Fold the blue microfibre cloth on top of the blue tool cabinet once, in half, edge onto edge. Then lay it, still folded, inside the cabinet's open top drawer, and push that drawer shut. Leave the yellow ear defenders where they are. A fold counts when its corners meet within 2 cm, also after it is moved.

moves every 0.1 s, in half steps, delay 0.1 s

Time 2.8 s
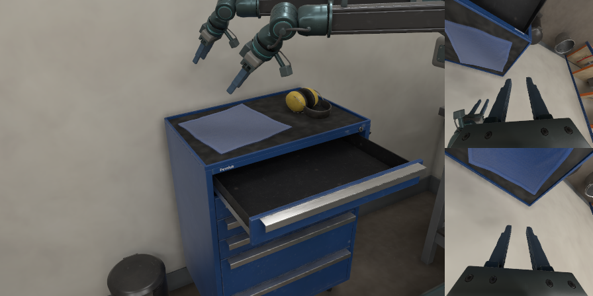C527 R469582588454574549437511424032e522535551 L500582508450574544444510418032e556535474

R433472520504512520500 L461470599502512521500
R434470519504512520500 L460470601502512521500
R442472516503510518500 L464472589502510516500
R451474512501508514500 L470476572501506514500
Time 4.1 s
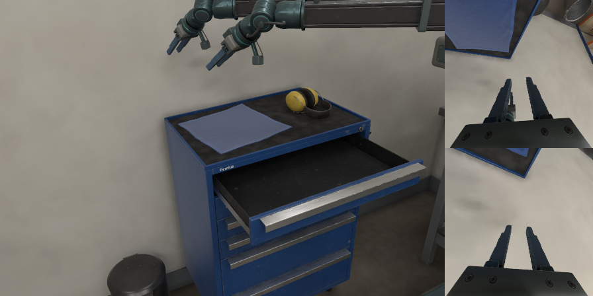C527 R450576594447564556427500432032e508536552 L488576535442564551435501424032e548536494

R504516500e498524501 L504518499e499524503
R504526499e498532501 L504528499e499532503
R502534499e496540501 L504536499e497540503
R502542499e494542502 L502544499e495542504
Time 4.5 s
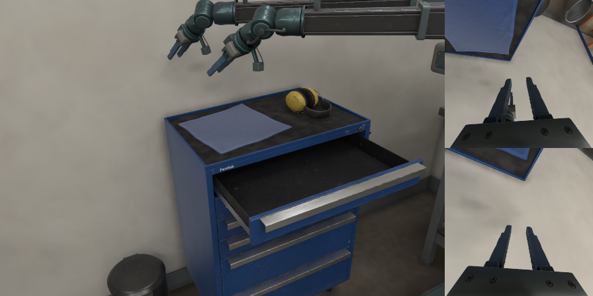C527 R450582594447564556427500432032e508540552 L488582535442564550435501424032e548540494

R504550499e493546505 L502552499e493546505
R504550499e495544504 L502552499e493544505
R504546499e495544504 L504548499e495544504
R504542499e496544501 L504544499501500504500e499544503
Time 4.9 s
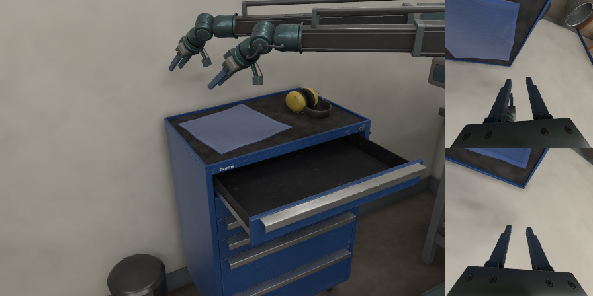C527 R450593594448565555427500432032e507550552 L488592535443565550435501424032e547550495

R504544499e496544501 L504546499e497544503
R504544499e496544501 L504546499e496544501
R502544499e496544501 L504546499e496544501
R502544499e496544501 L504544499e496544501
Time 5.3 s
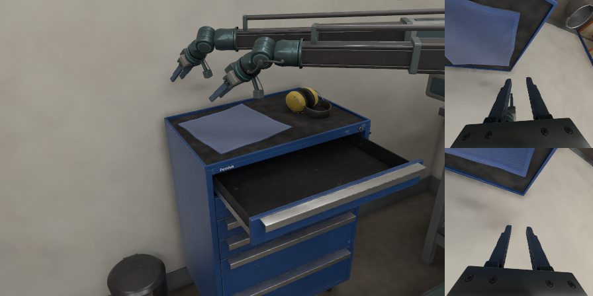C527 R450603594448565555427500432032e507560552 L488603535443565549435500424032e548560495

R504544499503500503500e496544501 L502544499e496544501
R504544499e498544501 L502544499e496544501
R504542499e498544501 L502544499e496544501
R502544499e496544501 L504544499e496544501
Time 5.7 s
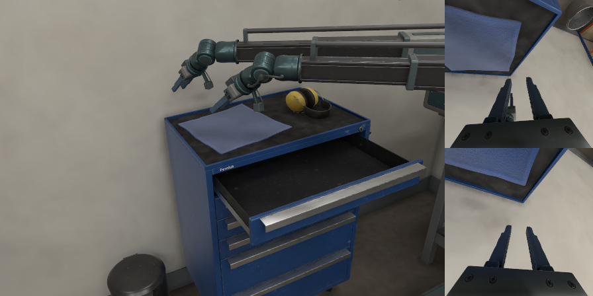C527 R450614594448565555427500432032e507572552 L488614535443565549435500424032e548572495

R502546499e497544503 L504546499e496544501
R504544499e497544503 L504546499e496544501
R504546499e499544503 L502548499e496544501
R504546499e496544501 L502546499e496544501
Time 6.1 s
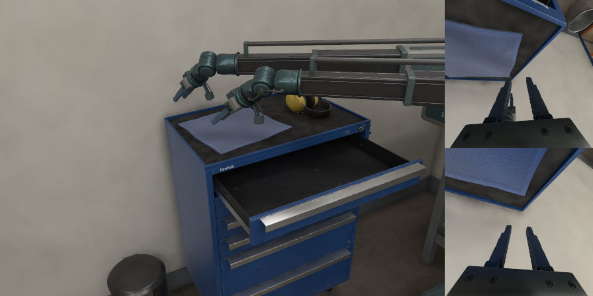C527 R450624594448565555427500432032e507582552 L488624535443566549435500424032e547582495

R502544499e496544501 L504544499e498544501
R502544499e496544501 L504544499e498544501
R502542499e498544501 L504544499e498544501
R504544499e498544501 L502544499e496544501
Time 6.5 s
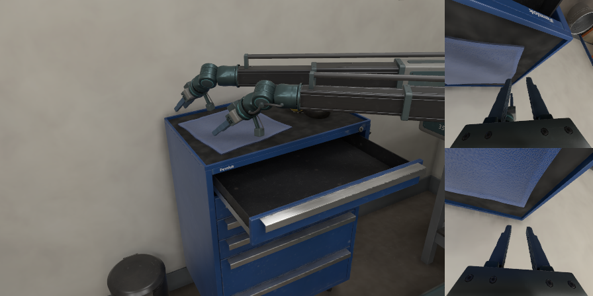C527 R450633594448565555427500432032e507590552 L488633535443565549435500424032e548590495

R504540499e500544500 L502542499e498544501
R504534499e501544497 L502536499e501544497
R502524499e501536497 L504526499e501536497
R502514499e498522501 L504514499e500522500
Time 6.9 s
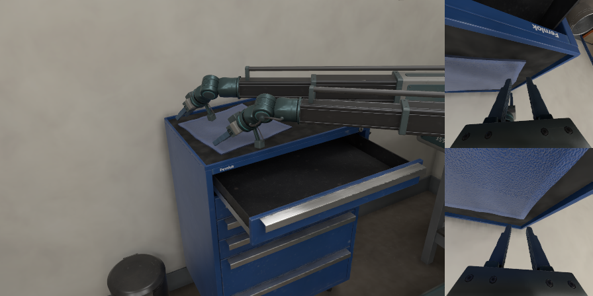C527 R450642594448564556427500432032e508600552 L488642535442564550435500424032e548600495

Re498508501 Le498508501
L502496499
hold
hold
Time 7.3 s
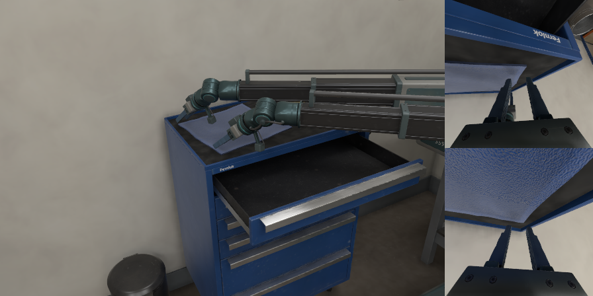C527 R450643594447564556427500432032e508603552 L488643535442564550435500424032e548603495

hold
R504496499 L506496498500504500500
R503498497499500498500 L507498495500506500500
R501500497 L508500493499508498500
R501500497497498499500 L508500493497510497500
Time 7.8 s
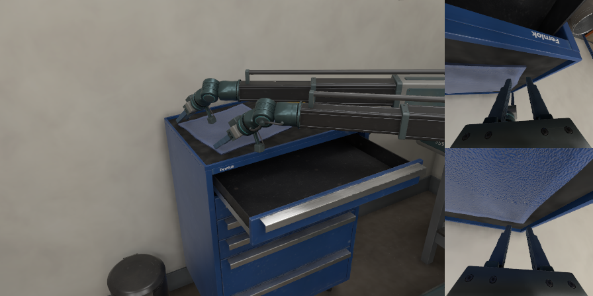C527 R450644594448565556427500432032e507603552 L489644534444565552432500427032e547603493

R502500499497498497500 L509500490497512497500
R503500501497500497500 L510500492497512497500
R502502499497500497500 L508504493497510497500
R504504499497500497500 L507506495497508497500
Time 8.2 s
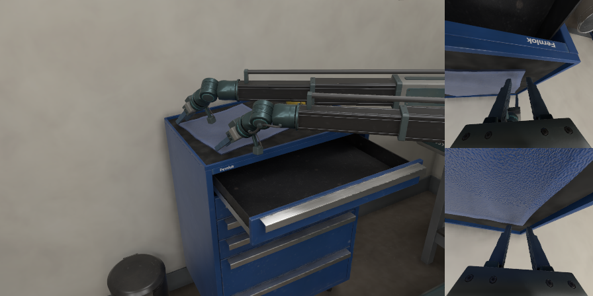C527 R450645594449567554428500431032e506603553 L490645532450567555426500433032e545603490

R504504499497500497500 L505504496497504497500
R502502499497500497500 L503504497496502495500
R502500499497500497500 L504502499496500495500
R502500499497500497500 L502502499497500497500
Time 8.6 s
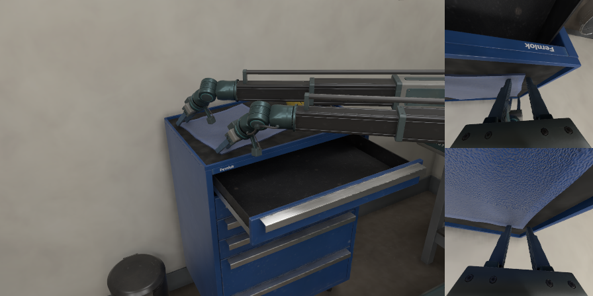C527 R450647594451570552428500431032e506603554 L490647532453570554425501434032e544603490

R504502499497500497500 L504502500495500498500
R504502499497500497500 L502502499495500498500
R502502499494500496500 L502502499497500497500
R500494500501500502500 L502494499501500502500
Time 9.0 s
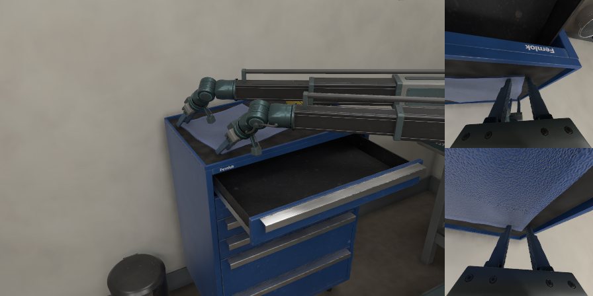C527 R450648593452572550428500431032e505603555 L490648532454572552425500434032e543603491

hold
hold
hold
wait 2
R504498499500500500500 L502500499499500498500
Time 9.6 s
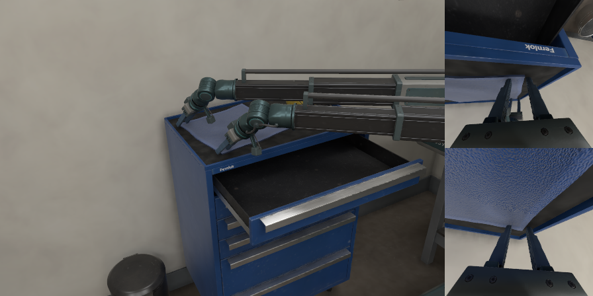C527 R450648594452571551428500431032e505603555 L490648532454572552425500434032e543603491

R502500499499500498490 L502502499499500496490
R502500499497500499490 L502500499497500499490
R502500499497500499490 L502500499497500499490
R502498499497500499469
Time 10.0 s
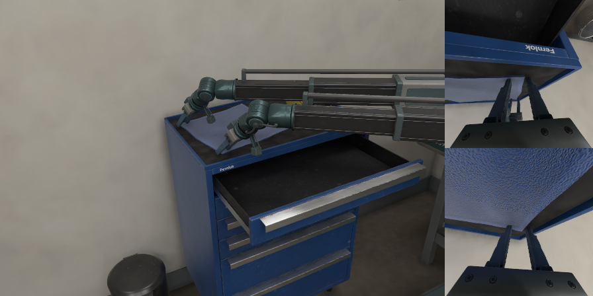C527 R450648594452572551428500431024e504603555 L491648532454572552425500434032e543603491

L499500498498500501490
L499500496498500501490
R499498498500500500500 L499500498498500501491
L499500498498500501494
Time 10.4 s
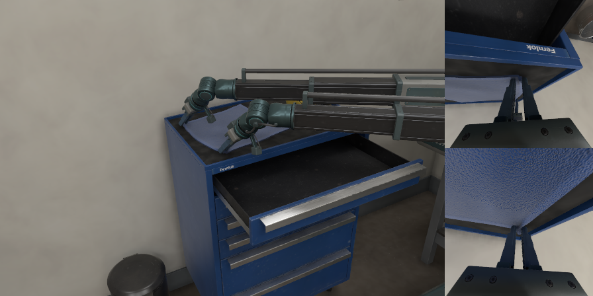C527 R450648594452572551428501431004e504603555 L491648532455572552425500434009e543603492

hold
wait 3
R502496499501500502500 L501496497501500502500
R504480500506500510500 L504480500510500509500
R508460503512498521500 L508460503515498518500
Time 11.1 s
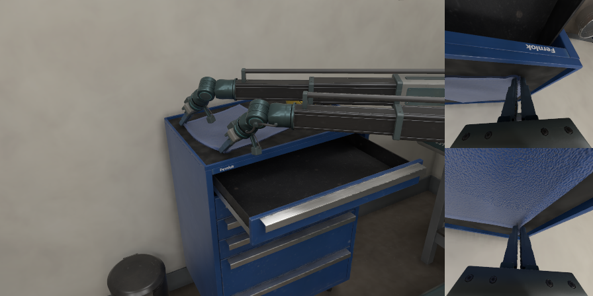C527 R450648594452572551428501431004e504603555 L491648532454572552425500434006e543603491

R518450508509494529500 L517454506510494526500
R523454510500490528500 L523456510501492530500
R516472509496492519500 L519472510497494520500
R505486502 L507486502
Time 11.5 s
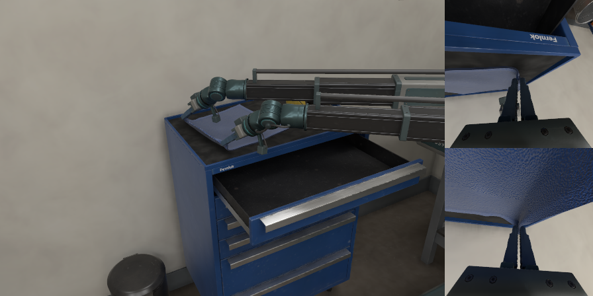C527 R453641595439560552431492428004e516603556 L493641534442560555427492432005e553603491

hold
hold
hold
hold
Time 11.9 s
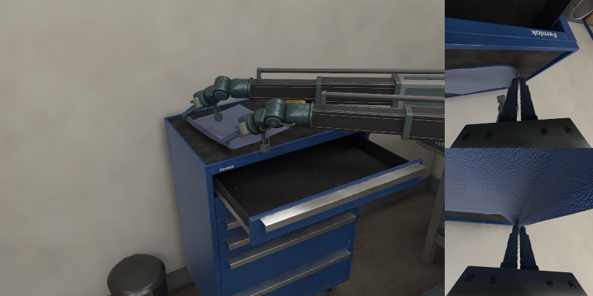C527 R453640596436558551432489427004e517603556 L494640534439558554429489431005e556603492

hold
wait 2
R504486500492500512500 L504490500493498509500
R508478503485502521500 L508482503485496521500
R516474507479500528500 L514476509480496527500
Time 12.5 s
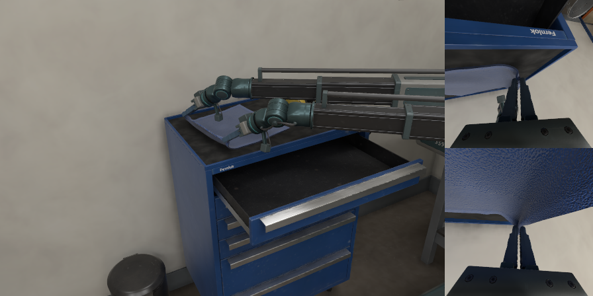C527 R453638596432556548433480429004e520603558 L494639535434556550431480431005e559603494

R519472510477498528500 L519474510479494528500
R525472514474496527500 L525472514477490528500
R528472517474492527500 L530472516474488527500
R533470519475486525500 L533472519475486523500
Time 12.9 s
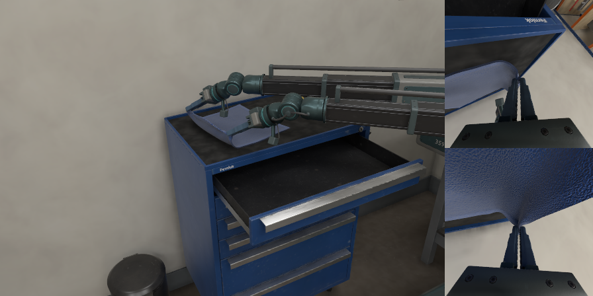C527 R458634599421549536442454433004e532603567 L499634538421549536441455433005e571603504

R537470522476484522500 L536472520475482523500
R542470525476482520500 L540472525474480521500
R545470528473482519500 L546472529473480519500
R557472536474482516500 L554474535476482516500
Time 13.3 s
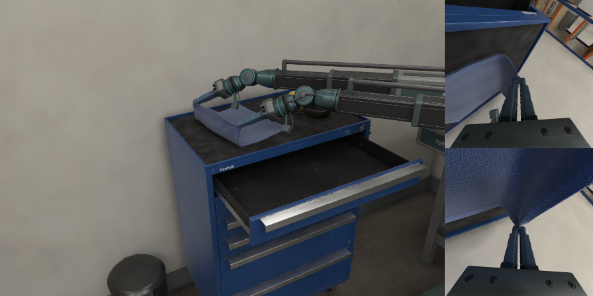C527 R465630604412542520456437436004e542603578 L506630543412543519456438436005e581603515

R569476544479484512500 L566478543481486512500
R579486549494494507500 L576488548493496505500
R584496551508506499500 L582498552508506499500
R584504551519514493500 L582504552519512493500
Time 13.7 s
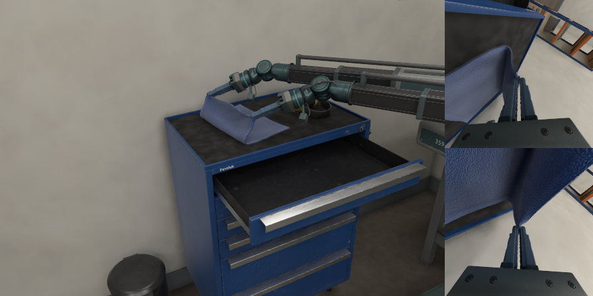C527 R482627616408538512463430439004e561603594 L522628554408539511463430438005e599603531

R583508554524516489500 L581508554524516489500
R570512548527518485500 L569512546527520485500
R558514540528520483500 L558514538525520482500
R542512526523518482500 L540514525521516483500
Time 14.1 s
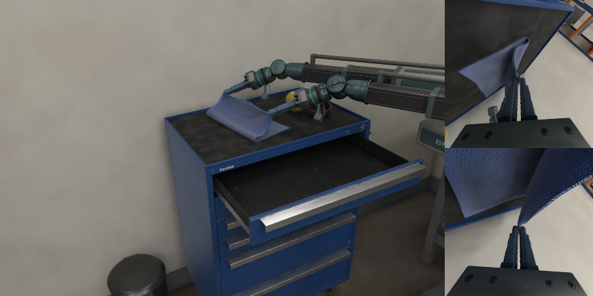C527 R496630625414542528451444433004e570603593 L536630563414543528451444433005e608603530

R528508517516514485500 L528510517516512485500
R514504508510508492500 L514504508510508492500
hold
L502496499
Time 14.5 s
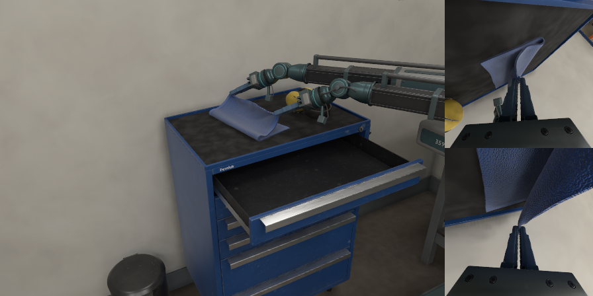C527 R501632628420546539441455433004e572603589 L541632566420547538441456432005e610603526

R502496499500500500500
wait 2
R504494499 L503496497
L505496496
R504494499
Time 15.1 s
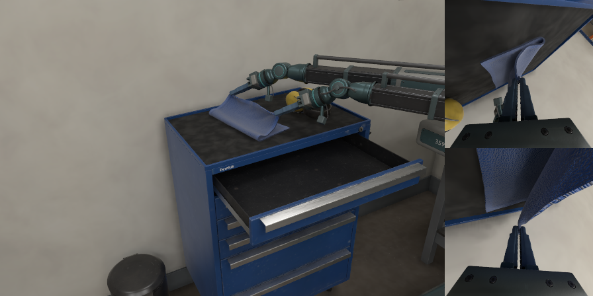C527 R501632628420546539441455433004e572603589 L541632566420547538441456432005e610603526

hold
hold
hold
hold
R513496506501502497500 L514498508501502497500
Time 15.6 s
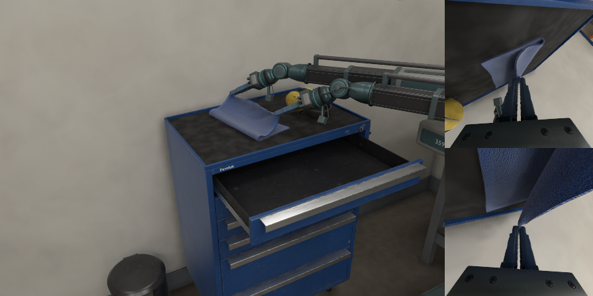C527 R501632628420546539441455433004e572603589 L541632566420547538441456432005e610603526

R524500512502504495500 L525500514502504495500
R527510513502506489500 L528510517503506490500
R521522511504506481500 L525522514504508483500
R514534508503508475500 L514534508502508478500
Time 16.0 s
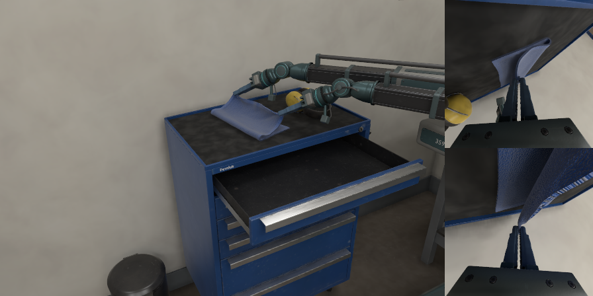C527 R505634631424550542437460434004e574602589 L545634569424550542437460434005e612602527

R510538505500508472500 L508540503498508473500
R508534503499508475500 L507534502499506475500
R507526502498506479540 L507526502498506479540
R504512500498502488540 L504514500
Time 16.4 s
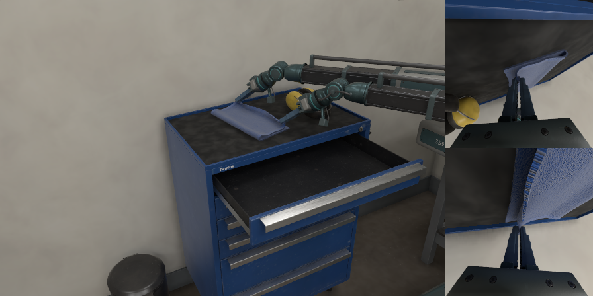C527 R507643632438564546427473438004e567603589 L547643570438564546427473438005e605603526

R502500499499500496540 L502502499500500496500
R502496499500500500540
R503494497500500500536 L504496499500500500500
hold
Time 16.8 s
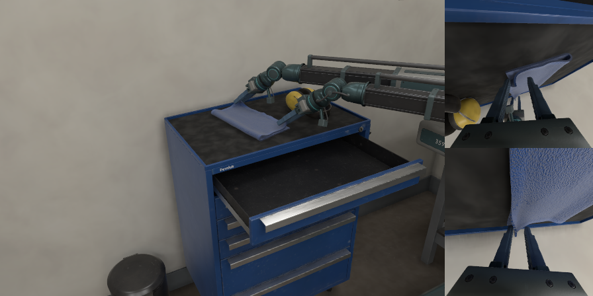C527 R507644632439565545426474438038e567603589 L547644571439565546426475438045e605603526

R502494499502502499512 L502496499500502500506
R503494503509504495500 L503494503509504495500
R506492504515508490500 L507492506515508490500
R508490503518510486500 L507492508518510486500
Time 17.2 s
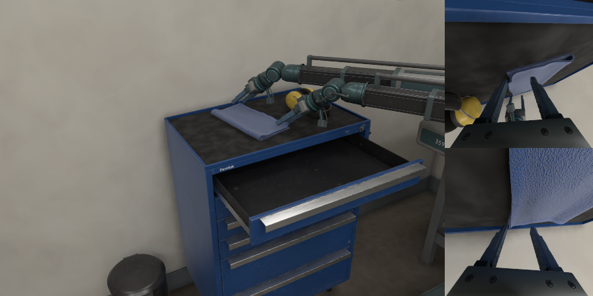C527 R508644632443564551423480439050e565603586 L548644571443565551423481439051e603603524

R508492505516510485500 L507494508516510485500
R505498502508508488500 L504500505506506489500
R503504501499504492500 L503506501500502494500
R503508501494500496500 L503508501496502495500
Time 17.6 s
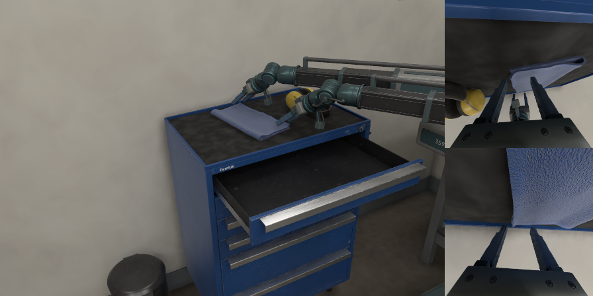C527 R508644633451565558419491442050e561603583 L548644573451565558419491442051e600603522

R503508501494500496500 L502508499494500496500
R504508499493500494500 L502510499493500494500
R503508497493500494500 L504510499493500494500
R502506499494500496500 L502506499494500496500
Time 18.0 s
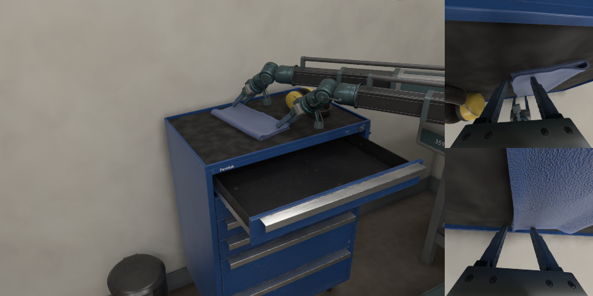C527 R508647633454570555419492442050e559603585 L548647573454570554419492442051e597603524

R502502499 L504504499495500498500
R502500499497500499500
hold
L502498499
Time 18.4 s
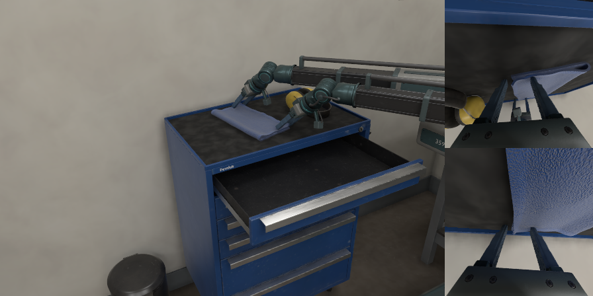C527 R508648633455571553419491443050e558603586 L548648573455572553419491443051e597603525

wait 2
L502500499499500498500
R502496499500500500460 L502500499499500498460
R502498499502498499460 L502500499499500498460
R502498499501498497460 L502500499499498498460
hold
R502498499500502500490 L502500499499500498460
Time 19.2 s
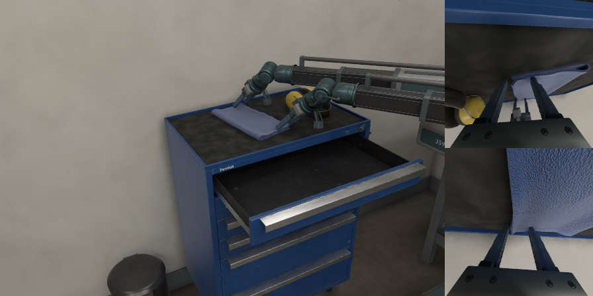C527 R508648633454571553419492442028e559603586 L548648572455572552419491442042e597603525

R503498501500502500490 L503500501499502498490
R501500502499500498494 L503502501499502498490
R501500502499500498494 L503502501499502498494
R500498500500500500490 L503502501499500498493
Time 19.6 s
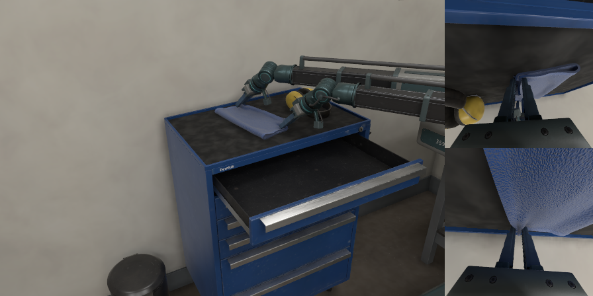C527 R509648633455571553419491442019e559603586 L548648572455572553419491442015e596603525

R500498500500500500493 L499502498499500498490
L499502498499500498490
R502500499 L502502499499500498491
R502496499502500499495 L502498499502500499492
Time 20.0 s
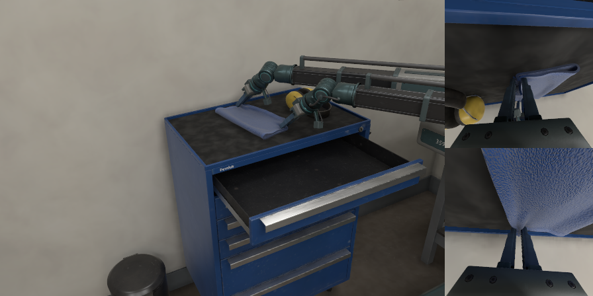C527 R508647633454571553419491442009e559603587 L548648573455572553419491443015e597603525

R502482499508500505500 L500482500508500505492
R504462499517502515500 L499462498518502514500
R512444493519506522500 L494444485522506524500
R523436487518510530500 L488436468520510529500
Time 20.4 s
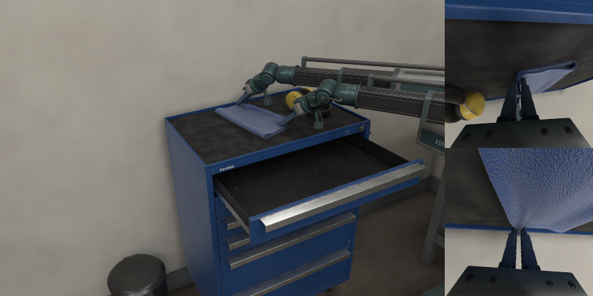C527 R509643633450563559419490442007e563603582 L548643573451564559419490443007e600603519

R533438481513514534500 L479440450512512532500
R544444474507518534500 L472446438507516534500
R550452468500518534500 L465454432500518534500
R556458461496518534500 L462460429496520534500
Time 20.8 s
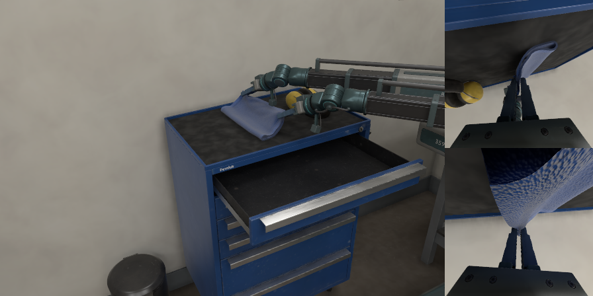C527 R516632629444546569417475450007e575603571 L542632562445546569417475450007e598603504

R562464455494520534500 L458464426494520534500
R563466446493520533500 L458466426492518535500
R565468436491520533500 L457470427491518533500
R568472431490518534500 L457472429491518531500
